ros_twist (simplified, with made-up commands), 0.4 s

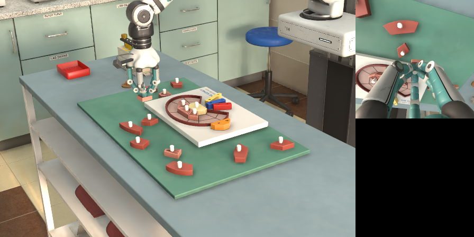R 719 -95 946, 0 0 -100, -68 -73 0, 8, tips 0 -12 146, 12 -4 146, 7 10 146, -7 10 146, -11 -3 146. Base. Camera 1436 1347 1586, -45 -79 -42, -86 52 -4

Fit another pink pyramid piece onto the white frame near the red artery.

twist: {linear: {x: -0.116, y: 0.104, z: 0.004}, angular: {x: -0.01, y: -0.01, z: 1.58}}
gripper: {position: 0.000}
thumb: {thumb_x: 0.000, thumb_y: 0.000, thumb_z: 0.000}
index: {index_x: 0.000, index_y: 0.000, index_z: 0.000}
middle: {middle_x: 0.000, middle_y: 0.000, middle_z: 0.000}
ring: {ring_x: 0.000, ring_y: 0.000, ring_z: 0.000}
little: {little_x: 0.000, little_y: 0.000, little_z: 0.000}
cmd_vel: {linear: {x: 0.000, y: 0.000}, angular: {z: 0.000}}
